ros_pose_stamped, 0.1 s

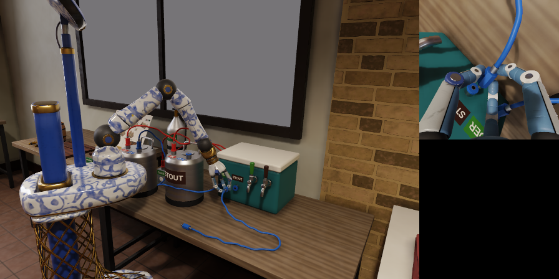R 596 -133 122, 35 -29 -89, -52 73 -44, 21, tips 0 -15 150, 17 11 147, -13 16 147. Base. Camera -65 -1329 752, 41 87 -26, 91 -42 1
pose: {position: {x: 0.5958, y: -0.1325, z: 0.1218}, orientation: {x: -0.311, y: 0.921, z: -0.200, w: 0.122}}
gripper: {position: 0.0215}
thumb: {thumb_x: 0.0000, thumb_y: -0.0149, thumb_z: 0.1497}
index: {index_x: 0.0169, index_y: 0.0114, index_z: 0.1470}
middle: {middle_x: -0.0131, middle_y: 0.0164, middle_z: 0.1466}
base: {forward: 0.0000, left: 0.0000, turn_left: 0.000}

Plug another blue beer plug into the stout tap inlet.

pose: {position: {x: 0.6153, y: -0.1247, z: 0.1065}, orientation: {x: -0.299, y: 0.927, z: -0.197, w: 0.115}}
gripper: {position: 0.0068}
thumb: {thumb_x: 0.0000, thumb_y: 0.0202, thumb_z: 0.1265}
index: {index_x: 0.0129, index_y: -0.0093, index_z: 0.1403}
middle: {middle_x: -0.0069, middle_y: -0.0107, middle_z: 0.1375}
base: {forward: 0.0001, left: 0.0001, turn_left: 0.000}
